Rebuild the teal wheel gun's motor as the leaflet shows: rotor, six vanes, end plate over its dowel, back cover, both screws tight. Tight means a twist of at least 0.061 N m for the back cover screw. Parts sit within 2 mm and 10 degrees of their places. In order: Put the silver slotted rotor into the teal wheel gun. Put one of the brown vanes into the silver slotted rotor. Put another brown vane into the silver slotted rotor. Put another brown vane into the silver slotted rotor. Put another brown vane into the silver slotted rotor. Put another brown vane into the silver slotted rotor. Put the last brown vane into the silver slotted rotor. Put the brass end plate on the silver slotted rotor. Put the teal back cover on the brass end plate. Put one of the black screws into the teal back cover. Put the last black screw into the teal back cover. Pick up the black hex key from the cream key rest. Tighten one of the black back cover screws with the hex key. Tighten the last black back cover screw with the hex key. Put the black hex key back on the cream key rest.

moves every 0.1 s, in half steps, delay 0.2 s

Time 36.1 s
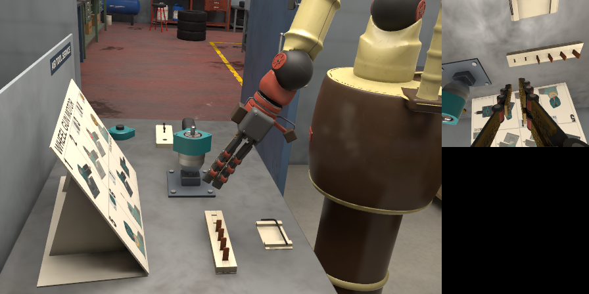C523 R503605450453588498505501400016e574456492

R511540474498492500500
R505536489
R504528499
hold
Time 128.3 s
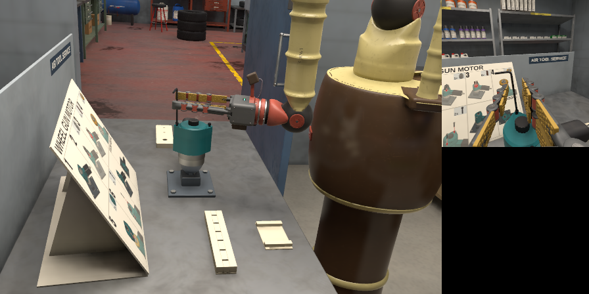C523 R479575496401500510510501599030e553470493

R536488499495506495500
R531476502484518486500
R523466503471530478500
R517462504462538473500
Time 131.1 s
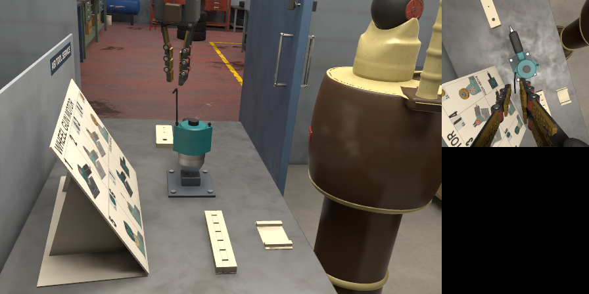C523 R475556490502599511599500483018e555425514

R501526506
R501522506
R505516505
R505506503
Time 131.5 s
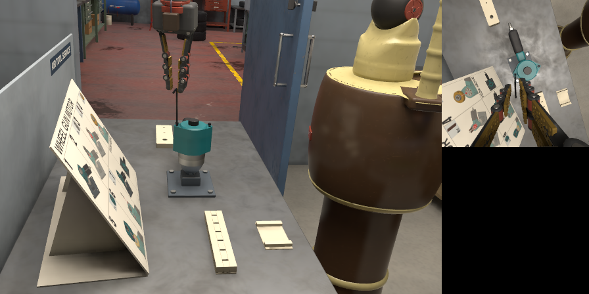C523 R475563491504599510599497484018e551428514

R505500503
hold
R502496502500500500482
R502496502
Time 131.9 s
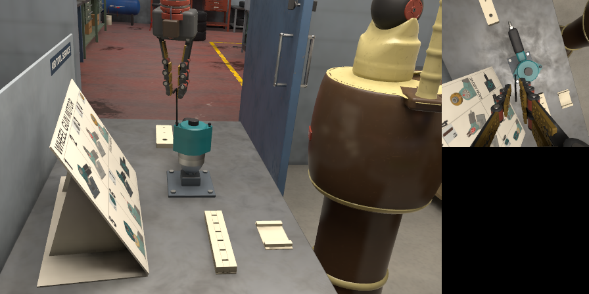C523 R475565492504599510599498484018e550429514

hold
hold
hold
hold
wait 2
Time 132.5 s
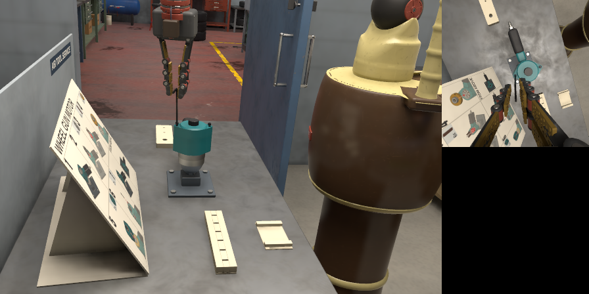C523 R475565492504599510599497484018e550429514

hold
hold
hold
hold
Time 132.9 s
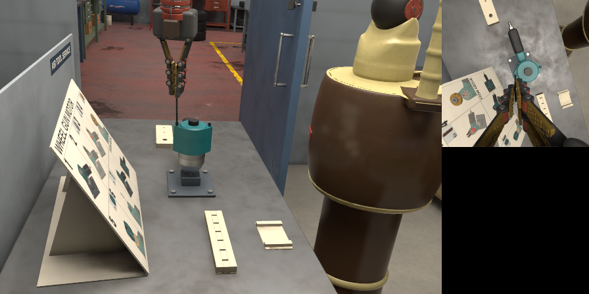C523 R475565492504599510599497484003e550429514

hold
hold
hold
R503496506496500501500
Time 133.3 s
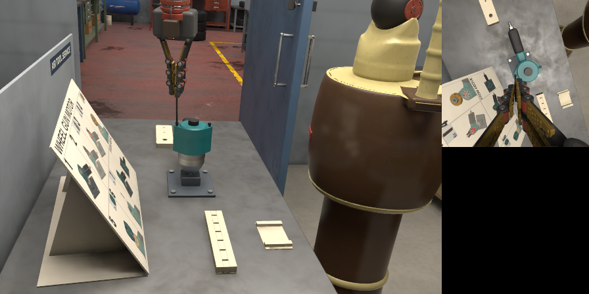C523 R475565492504599510599497484003e550429514

R505496507492500503500
R506496511491500505500
R508496511491500505500
R505496509492500503500
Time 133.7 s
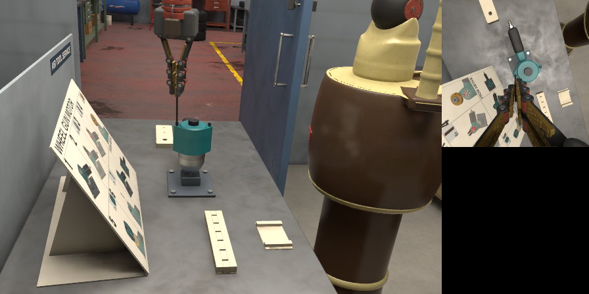C523 R475565493502600505599499484003e552427516

R505496507494500503500
hold
hold
R503496504500500500500
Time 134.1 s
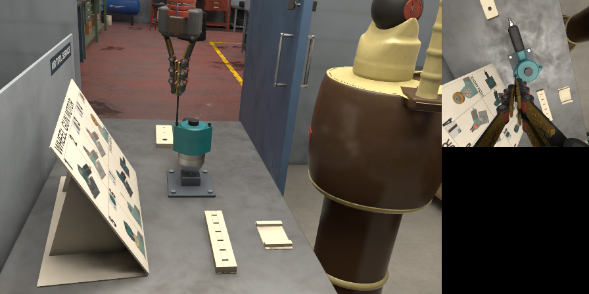C523 R476565494500600500599500484003e553426518

hold
hold
hold
hold
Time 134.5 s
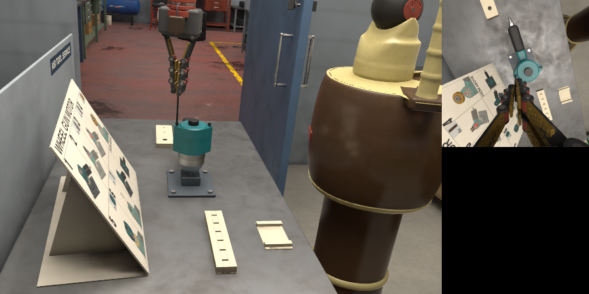C523 R476565494500600500599500484003e553426519

R505496503
hold
hold
hold
R501496504500544500500
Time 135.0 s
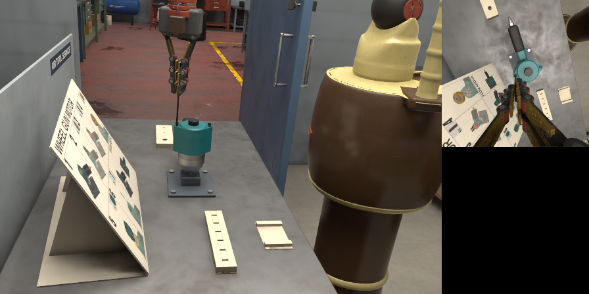C523 R476564494500600500599500484003e554426519

R497496506500588500500
R497496506500606500500
R499496508500606500500
R499496508500606500500
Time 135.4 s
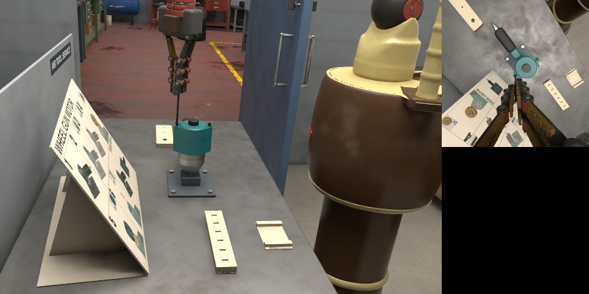C523 R475564495500600499577500437003e553426519

R501496510500608500500
R501496510500608498500
R503496510500606498500
R505496509500606500500
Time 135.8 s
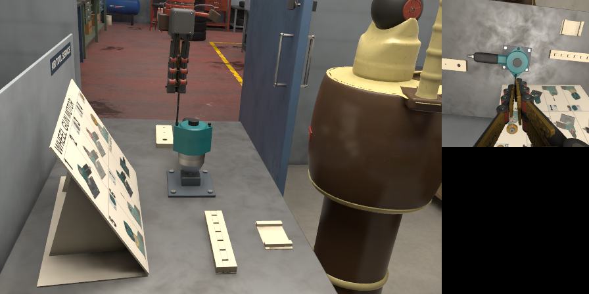C523 R474565496499600500518500402003e553426520

R507496507500606500500
R507496507500608500500
R507496507500608500500
R507496505500606498500
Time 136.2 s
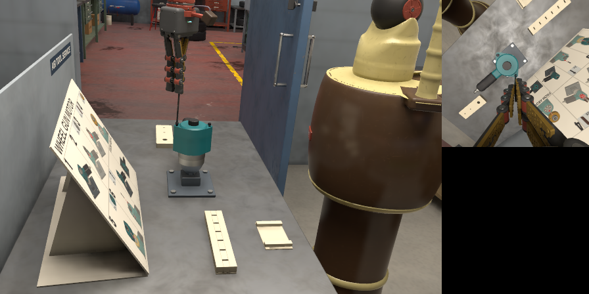C523 R475565497500600500434500425003e554426520

R509496505500606498500
R508496503500608500500
R510496503500608500500
R510496501500606500500
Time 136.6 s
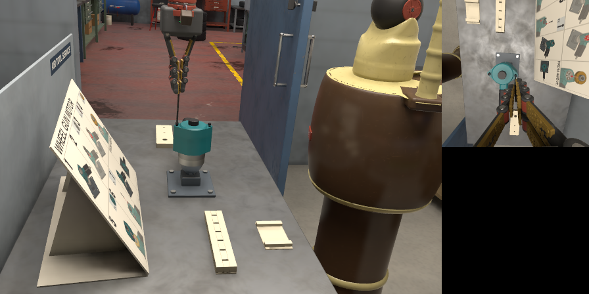C523 R476565498500600499401500486003e554426521

R510496501500606500500
R508496499500606500500
R508494499500598498500
R504490499
